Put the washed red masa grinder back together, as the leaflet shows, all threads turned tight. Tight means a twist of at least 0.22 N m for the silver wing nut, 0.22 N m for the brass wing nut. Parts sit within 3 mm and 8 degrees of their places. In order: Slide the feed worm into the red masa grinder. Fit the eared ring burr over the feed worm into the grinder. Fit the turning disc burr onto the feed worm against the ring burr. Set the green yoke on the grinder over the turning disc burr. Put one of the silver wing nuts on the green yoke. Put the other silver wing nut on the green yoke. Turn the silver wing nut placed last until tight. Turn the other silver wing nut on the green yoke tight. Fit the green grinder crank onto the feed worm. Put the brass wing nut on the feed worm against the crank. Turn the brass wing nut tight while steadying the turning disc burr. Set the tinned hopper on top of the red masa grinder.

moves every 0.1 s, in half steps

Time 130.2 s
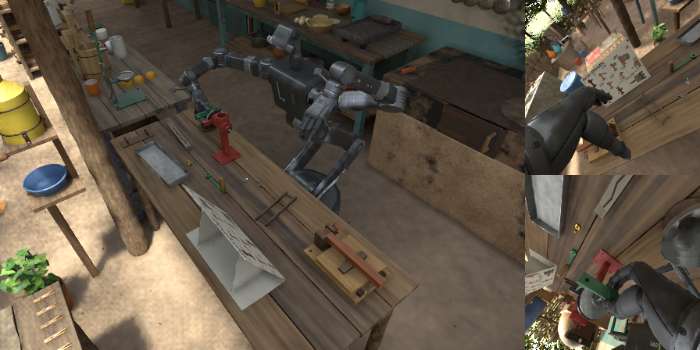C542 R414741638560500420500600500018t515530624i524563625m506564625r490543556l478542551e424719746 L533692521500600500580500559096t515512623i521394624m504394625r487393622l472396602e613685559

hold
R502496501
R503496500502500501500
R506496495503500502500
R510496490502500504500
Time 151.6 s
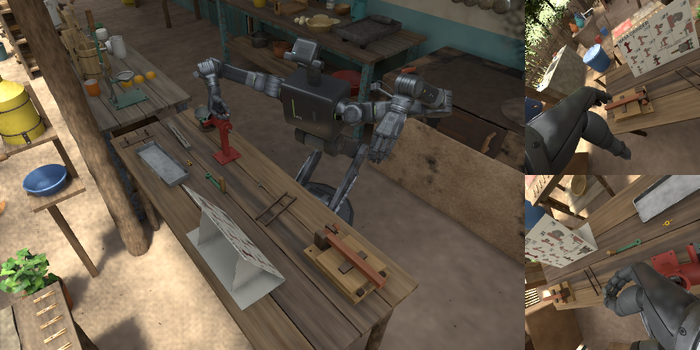C542 R447709580573531439447583480008t516534625i524559625m506555625r490543556l478542551e426707689 L585691489500600500562500578096t515512623i521394624m504394625r487393622l472396602e653685547

R467452551445490499500
R469456544450492499500
R477466532462494498500i498493498
R484478521475496498500
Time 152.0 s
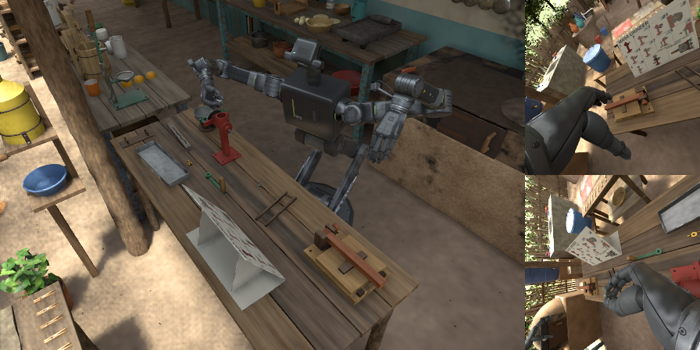C542 R440697590578504437451567445008t516534625i524559625m506555625r490543556l478542551e433715702 L585691490500600500562500578096t515512623i521394624m504394625r487393622l472396602e652685547

R490490510486498499500
R497496503
hold
hold
hold
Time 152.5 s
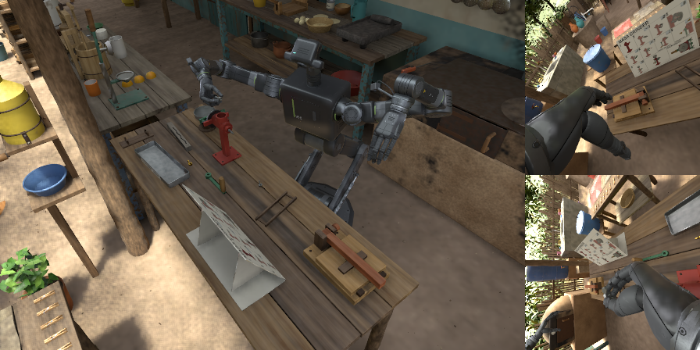C542 R439696592578500438452564440008t516534625i523559626m506555625r490543556l478542551e435717704 L585691489500600500562500578096t515512623i521394624m504394625r487393622l472396602e652685547

hold
R500502497
hold
R500500497
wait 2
